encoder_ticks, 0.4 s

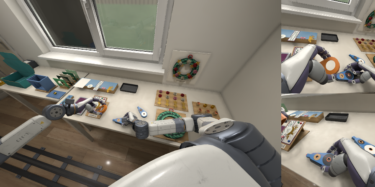R joints 20 41 -67 121 -16 -69 129, 464 -87 780, 39 54 -74, 81 -58 1, 25, tips 15 18 124, 16 73 125, 6 44 66, -10 40 59, -21 39 53. L joints 60 42 -75 97 -86 36 -154, 537 15 902, -33 -63 -71, -89 47 0, 52, tips 15 -12 124, 24 -79 126, 7 -79 125, -10 -43 56, -22 -42 50. Torso joints 679. Base. Head -28 46. Camera 121 -38 1392, 61 -33 -72, -47 -88 0
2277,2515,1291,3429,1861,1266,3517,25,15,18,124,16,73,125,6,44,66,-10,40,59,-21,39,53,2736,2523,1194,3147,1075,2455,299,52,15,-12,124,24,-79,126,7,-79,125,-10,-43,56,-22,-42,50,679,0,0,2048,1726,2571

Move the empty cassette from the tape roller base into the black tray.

2283,2517,1298,3448,1875,1250,3505,11,16,38,120,18,53,120,6,44,63,-10,41,57,-21,40,52,2736,2523,1194,3147,1075,2455,299,36,16,-31,122,22,-70,125,7,-70,123,-10,-43,56,-22,-42,51,679,0,0,2048,1726,2571
